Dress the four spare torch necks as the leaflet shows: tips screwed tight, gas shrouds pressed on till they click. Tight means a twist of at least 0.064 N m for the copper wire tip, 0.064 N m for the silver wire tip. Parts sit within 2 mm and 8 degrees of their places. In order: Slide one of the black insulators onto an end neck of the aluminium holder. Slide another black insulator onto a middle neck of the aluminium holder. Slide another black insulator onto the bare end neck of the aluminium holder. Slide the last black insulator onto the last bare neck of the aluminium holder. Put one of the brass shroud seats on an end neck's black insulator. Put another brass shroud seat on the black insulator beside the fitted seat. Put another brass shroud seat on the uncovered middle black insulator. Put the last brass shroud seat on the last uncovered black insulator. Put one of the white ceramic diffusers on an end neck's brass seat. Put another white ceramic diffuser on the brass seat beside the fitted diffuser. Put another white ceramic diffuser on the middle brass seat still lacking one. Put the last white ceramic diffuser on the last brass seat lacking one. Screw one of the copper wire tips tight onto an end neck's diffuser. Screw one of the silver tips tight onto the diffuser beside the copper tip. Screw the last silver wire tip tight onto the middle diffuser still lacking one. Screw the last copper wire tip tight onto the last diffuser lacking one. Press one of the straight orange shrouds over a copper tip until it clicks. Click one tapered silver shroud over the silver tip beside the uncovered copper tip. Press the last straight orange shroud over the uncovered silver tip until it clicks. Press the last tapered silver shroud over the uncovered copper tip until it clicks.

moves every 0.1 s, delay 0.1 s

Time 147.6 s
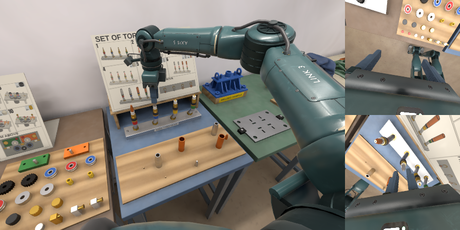C541 R482585366500600500498500600022e548525331 L384565255500600500591500541110e374517181 E476541

R526500470500457500500
R526512470500452500500e536503496
R524518472499451500500e530506496
R523520473499450499500
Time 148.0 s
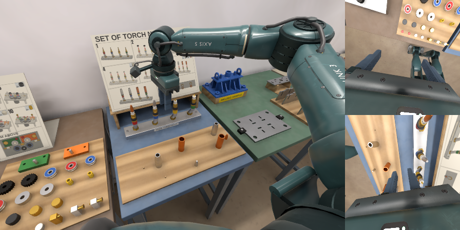C541 R493588353500600500435500576028e564526329 L384565255500600500591500541110e373517181 E476541

R522521474499450499500
R521521476499451500500
R520521477500451500500
R520521476500451500500
